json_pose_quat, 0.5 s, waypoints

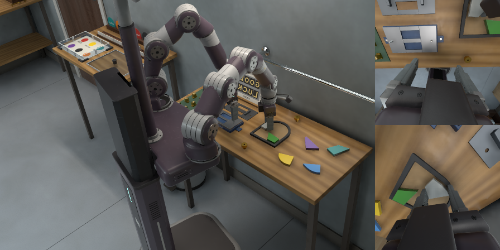R 501 6 31, 0 -1 -100, 47 88 -1, 52. L 340 86 125, 0 0 -100, 0 -100 0, 94. Base. Camera -429 -1226 1226, 32 73 -60, 87 -48 -13
{"right": {"position": [0.501, 0.006, 0.031], "rotation": [0.002, 0.243, 0.970, -0.005], "gripper": 0.052}, "left": {"position": [0.340, 0.086, 0.125], "rotation": [0.001, -1.000, -0.001, 0.001], "gripper": 0.094}, "base": [0.000, 0.000, 0.000]}

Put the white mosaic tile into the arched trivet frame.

{"right": {"position": [0.501, 0.009, 0.028], "rotation": [0.002, 0.242, 0.970, -0.004], "gripper": 0.042}}
